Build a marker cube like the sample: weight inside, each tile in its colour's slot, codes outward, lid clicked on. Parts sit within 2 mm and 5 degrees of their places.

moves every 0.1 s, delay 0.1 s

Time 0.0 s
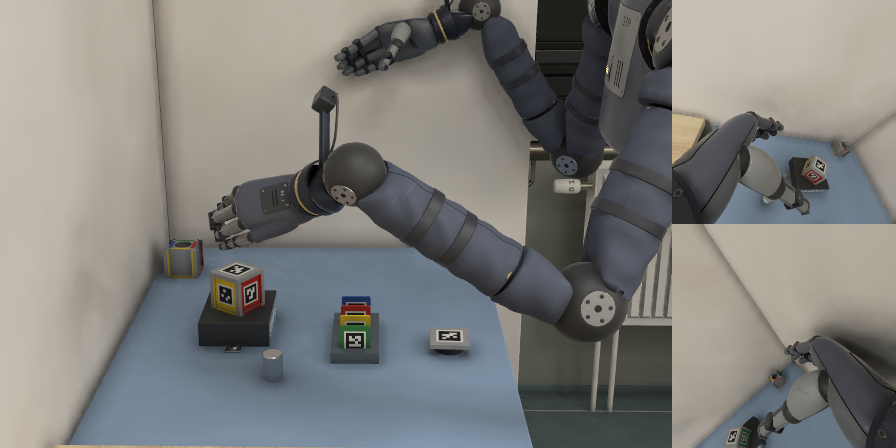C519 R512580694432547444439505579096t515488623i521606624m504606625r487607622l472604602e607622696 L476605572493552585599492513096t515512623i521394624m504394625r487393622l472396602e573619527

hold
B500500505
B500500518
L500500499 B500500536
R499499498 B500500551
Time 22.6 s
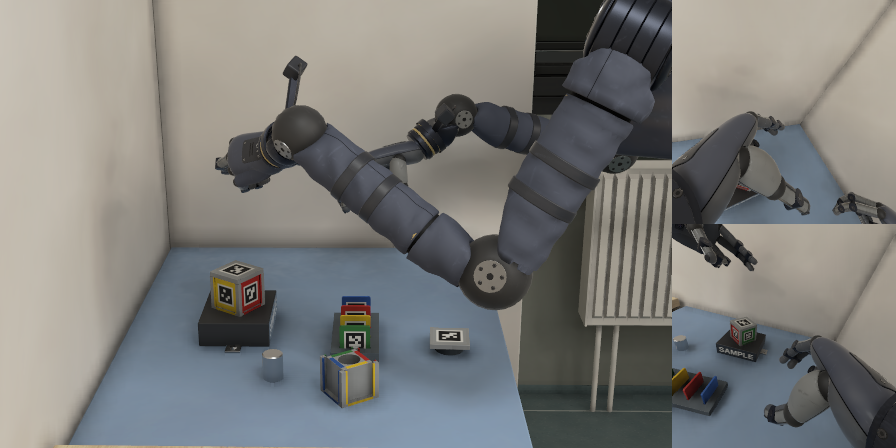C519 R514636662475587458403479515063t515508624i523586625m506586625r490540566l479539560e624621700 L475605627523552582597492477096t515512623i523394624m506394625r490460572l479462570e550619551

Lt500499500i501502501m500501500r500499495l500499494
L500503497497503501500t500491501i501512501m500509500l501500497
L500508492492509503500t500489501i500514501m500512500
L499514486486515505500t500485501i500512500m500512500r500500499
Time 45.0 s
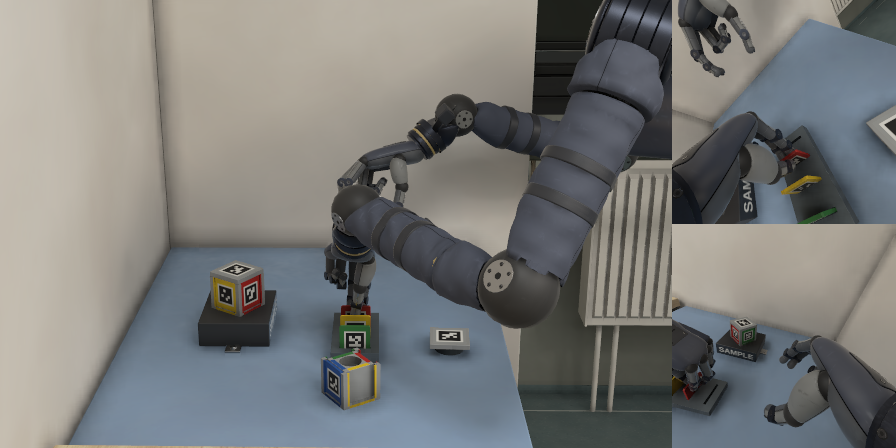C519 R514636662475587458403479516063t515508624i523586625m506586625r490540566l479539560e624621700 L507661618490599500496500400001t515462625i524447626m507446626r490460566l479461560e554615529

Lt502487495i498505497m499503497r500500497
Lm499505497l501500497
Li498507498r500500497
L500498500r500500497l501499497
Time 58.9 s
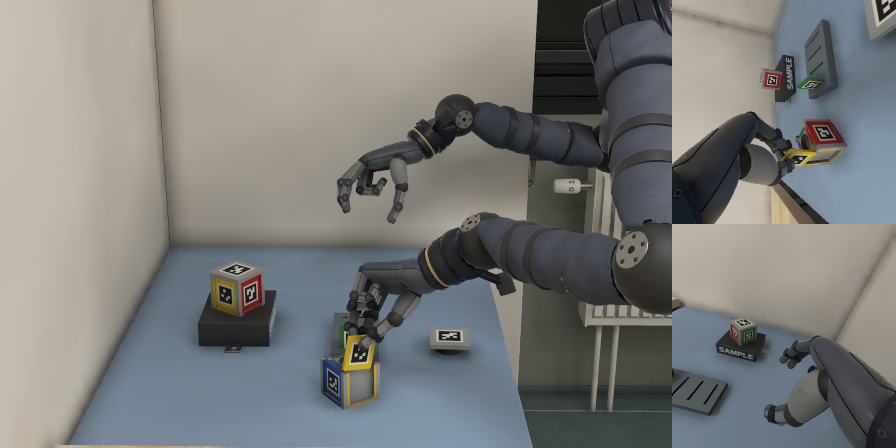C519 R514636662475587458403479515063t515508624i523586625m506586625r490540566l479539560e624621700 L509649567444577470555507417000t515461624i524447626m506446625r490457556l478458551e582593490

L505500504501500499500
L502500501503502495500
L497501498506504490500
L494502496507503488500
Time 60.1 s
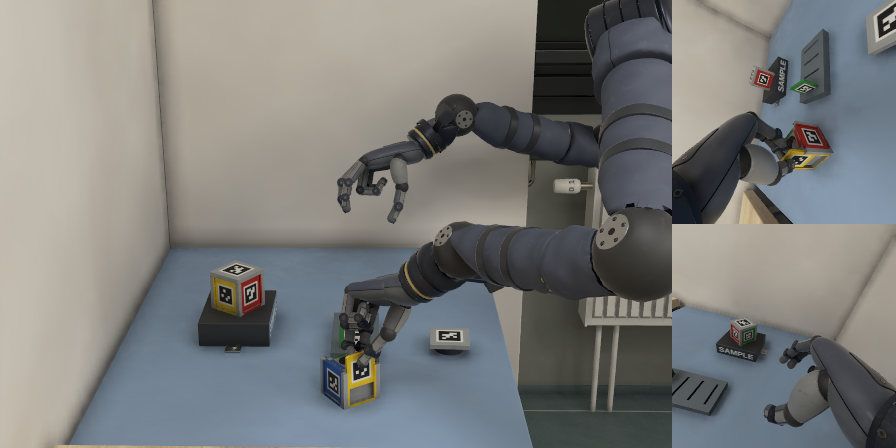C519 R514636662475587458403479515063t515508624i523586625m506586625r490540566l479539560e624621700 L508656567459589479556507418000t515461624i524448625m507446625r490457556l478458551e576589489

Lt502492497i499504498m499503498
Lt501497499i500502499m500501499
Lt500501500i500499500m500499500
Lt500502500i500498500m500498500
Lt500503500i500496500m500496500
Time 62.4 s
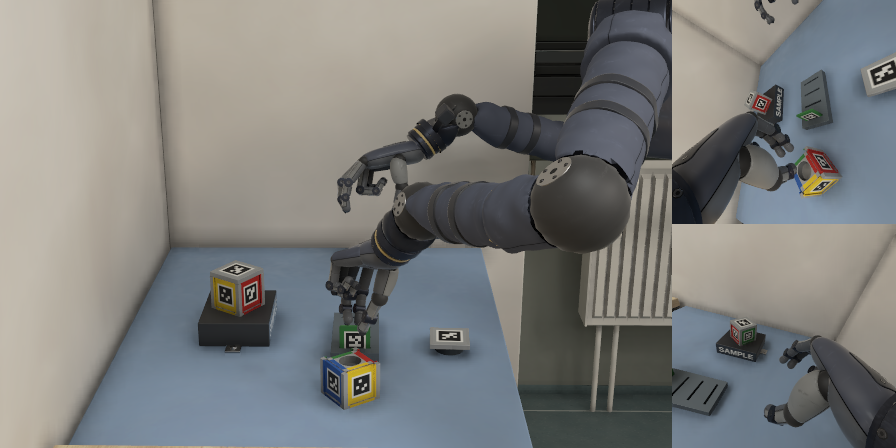C519 R514636662475587458403479516063t515508624i523586625m506586625r490540566l479539560e624621700 L507646578481598495537503407014t515468624i524439626m507438625r490460566l479461559e557575489

L495501528506516480500
L495501531505518479500
L496503534504519477500
L496506535502519476500
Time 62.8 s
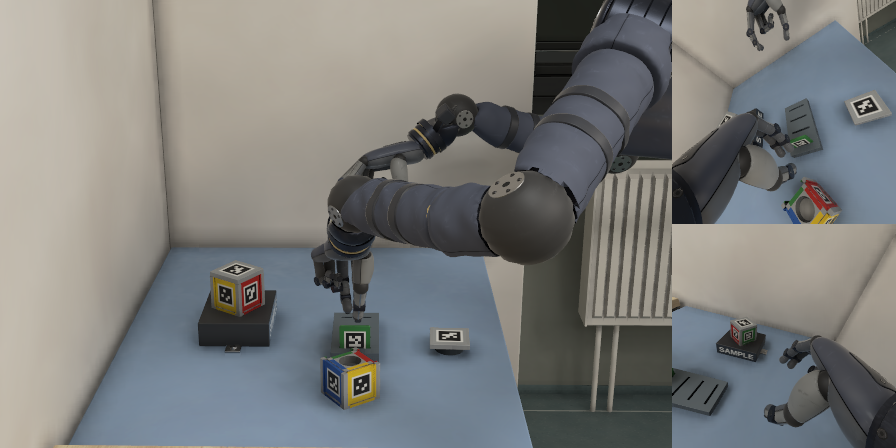C519 R514636662475587458403479515063t515508624i523586625m506586625r490540566l479539560e624621700 L507648590512599503514501401014t515468624i524439626m507438625r490460566l479461559e545586501

L496511530501516480500
L498516522500511486500
L500512511499505492500
hold
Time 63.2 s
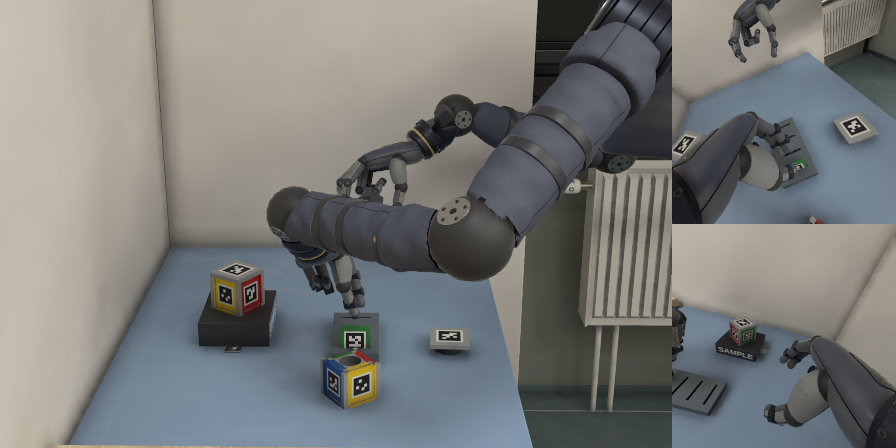C519 R514636662475587458403480516063t515508624i523586625m506586625r490540566l479539560e624621700 L506652600534594499497500400014t515468624i524439626m507438625r490460566l479461559e538595516

L500500499500500500500
hold
L500501500
L500502500
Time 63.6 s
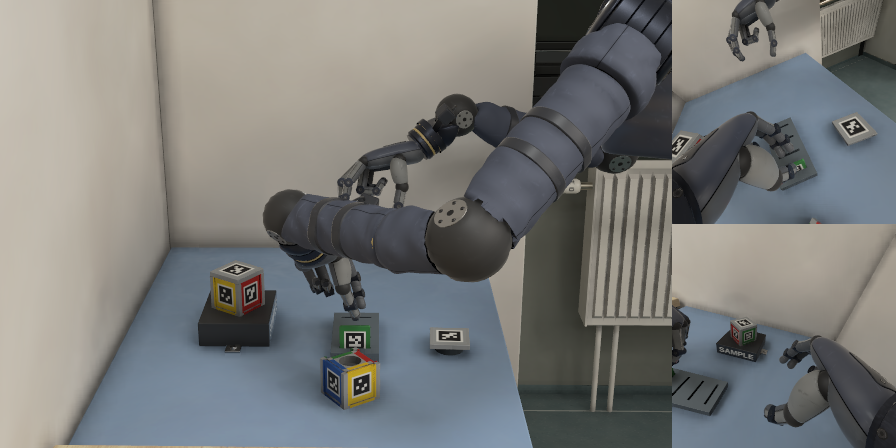C519 R514636662475587458403479515063t515508624i523586625m506586625r490540566l479539560e624621700 L506653600534594499496500400014t515468624i524439626m507438625r490460566l479461559e537596518

L500509500
L501518500t500496500i500504500m500503500
L501521500t500495500i500505500m500505500
L500517500t500495500i500506500
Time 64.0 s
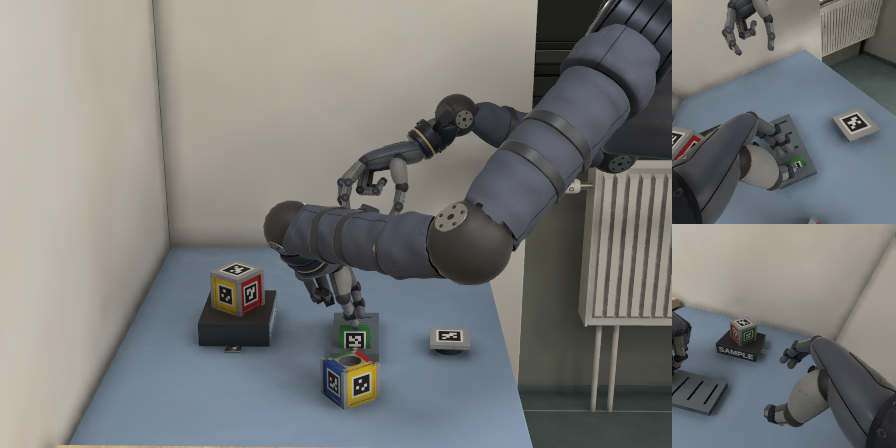C519 R514636662475587458403479516063t515508624i523586625m506586625r490540566l479539560e624621700 L507658600535594499496500400011t515466625i524440626m507440625r490460566l479461559e538597519

L499510500t500495500i500506500m500505500
L500504500t500495500i500506500m500505500
Lt500495500m500505500
Lt500498499i499503499m500501500
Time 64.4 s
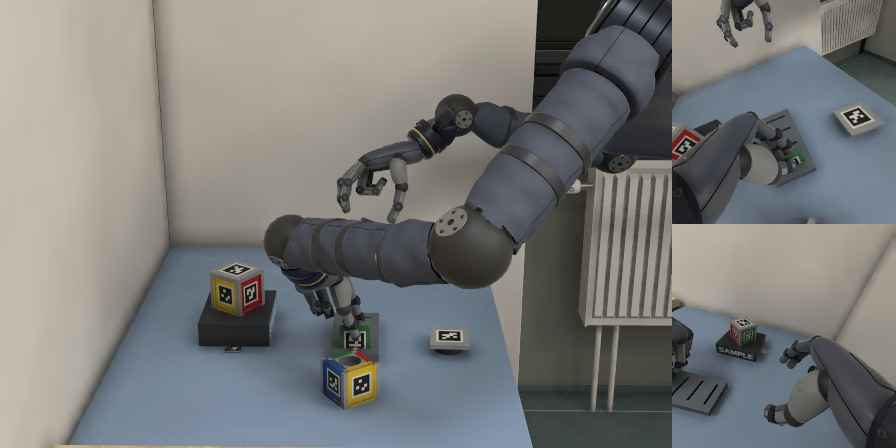C519 R514636662475587458403479516063t515508624i523586625m506586625r490540566l479539560e624621700 L506661600534594499496500400001t515462625i525446626m507446626r490460566l479461559e538599521

Lt501493497i499504498m499501498r500500499
Lt501488495i498505497m499503497r500500497l500500497
Lt501487495i498506497m499504497l501500497
Lt501488496m500505498r500500497
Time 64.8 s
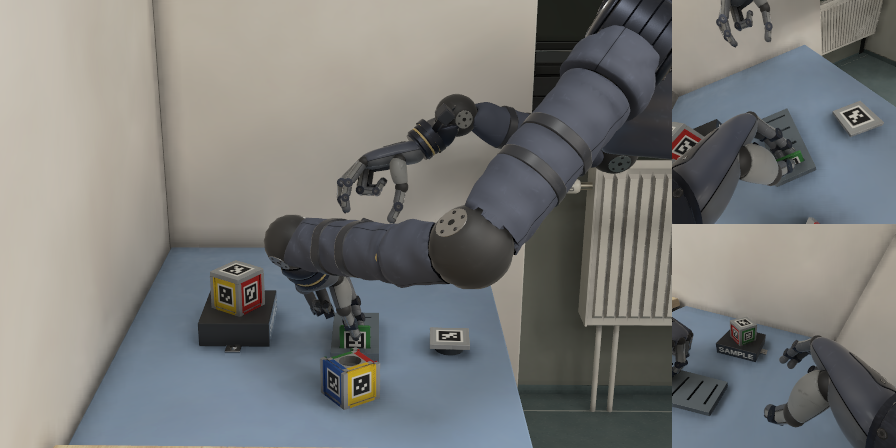C519 R514636662475587458403479516063t515508624i523586625m506586625r490540566l479539560e624621700 L506661600534594499496500400000t515461624i524446626m506446625r490460563l479461557e538599521

L500498500r500500497l501499498
L500488500i499507498r500500497l500500498
L500476500500501500500
L499465498500508500500r500500497l500500498
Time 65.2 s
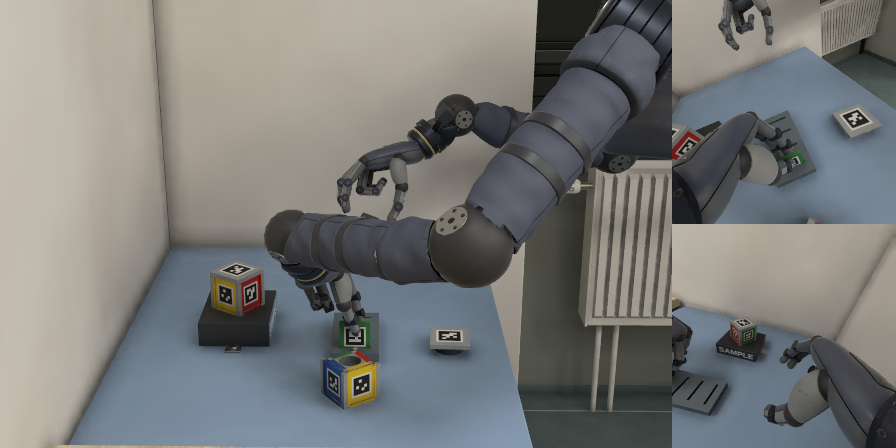C519 R514636662475587458403479515063t515508624i523586625m506586625r490540566l479539560e624621700 L506658600534594499496500400000t515461624i524447626m506446625r491460561l479460555e538598520

L499460496500516499500
L498469494499523498500
L498485493499528497500r499499498l500499498
L498495493499531497500
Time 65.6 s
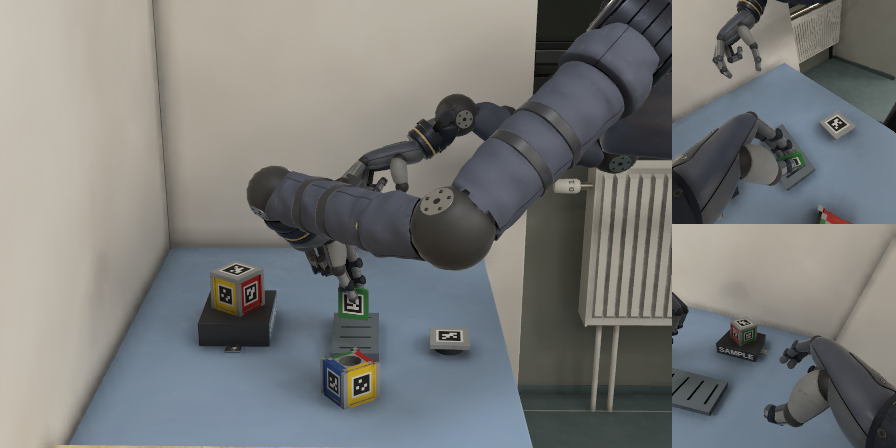C519 R514636662475587458403479516063t515508624i523586625m506586625r490540566l479539560e624621700 L506645597534594489471500404000t515461624i524447626m507446625r491460558l479460553e533593522

L498498493498532497500
L499498493498531498500r500498499l500499499
L499498493498531498500
L500499493498531498500e483486524
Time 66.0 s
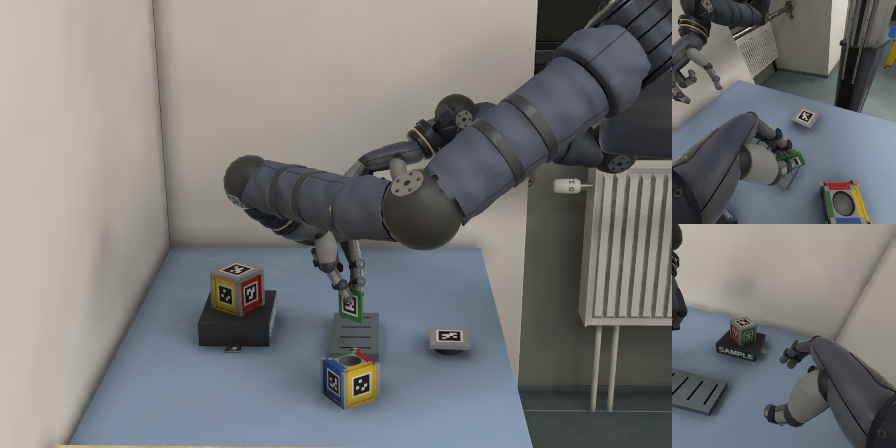C519 R514636662475587458403479516063t515508624i523586625m506586625r490540566l479539560e624621700 L505643593528592473432500427000t515461624i524447626m507446625r490459556l478459551e526592534

L499499493497531498500e481478521
L499498492497531499500e482475518
L500498492497531499500e484475517
L500499491497530499500e486475516
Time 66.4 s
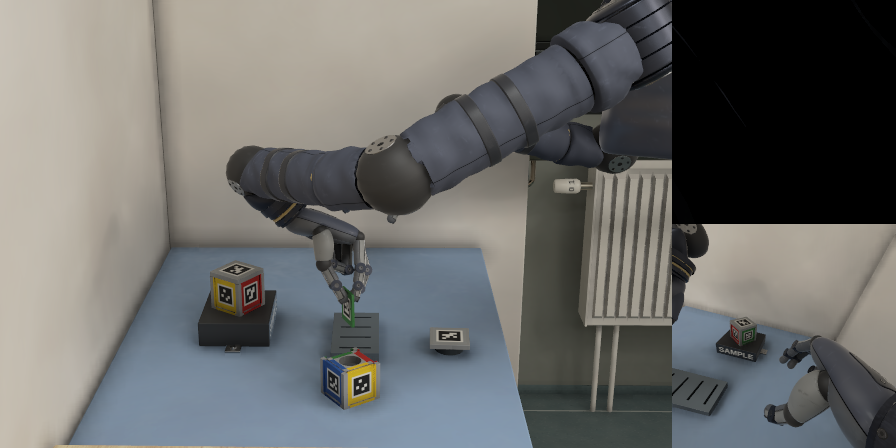C519 R514636662475587458403479516063t515508624i523586625m506586625r490540566l479539560e624621700 L504643589512590458404500471000t515461624i524447626m507446625r490458556l478458551e517582544

L500499492497530500500e487475515
L500498491497530500500e488474514
L500498491497531500500e490473512
L500498491498531500500e491472512
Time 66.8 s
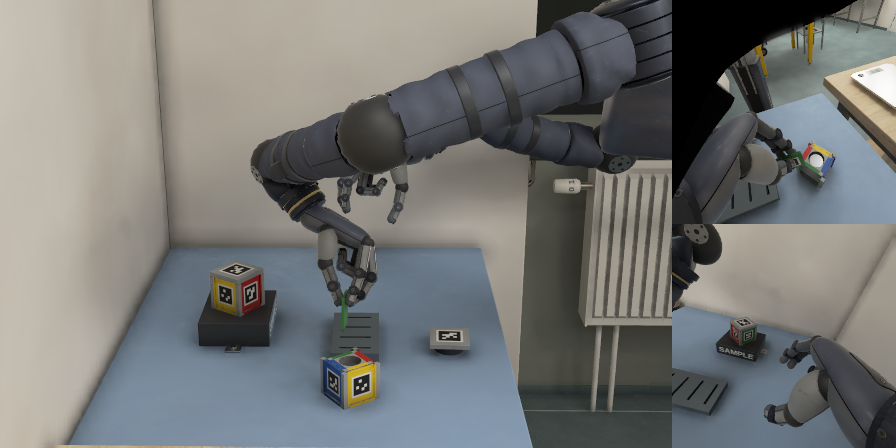C519 R514636662475587458403479516063t515508624i523586625m506586625r490540566l479539560e624621700 L503642585492588454401500516000t515461624i524447626m507446625r490458556l478458551e512571550

L500499491498530501500e492471512
L501499490497530501500e495477507
L501499489497530501500e497486503
L500500489498530501500
